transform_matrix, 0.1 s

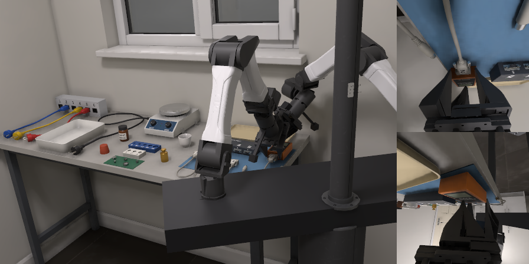R 454 1 46, -22 72 -66, -95 -30 -1, 0. L 388 51 26, 47 -35 -81, 59 80 -1, 48. Camera -910 394 659, 93 -7 -37, -10 -99 -8
right matrix: 0.209 -0.953 -0.220 0.454 -0.628 -0.303 0.717 0.001 -0.750 -0.012 -0.661 0.046; gripper: 0.000
left matrix: -0.654 0.594 0.468 0.388 0.478 0.804 -0.353 0.051 -0.586 -0.007 -0.810 0.026; gripper: 0.048

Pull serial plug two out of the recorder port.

right matrix: 0.207 -0.953 -0.220 0.454 -0.628 -0.302 0.717 0.001 -0.750 -0.010 -0.661 0.042
left matrix: -0.654 0.594 0.469 0.389 0.478 0.804 -0.353 0.051 -0.587 -0.007 -0.809 0.020
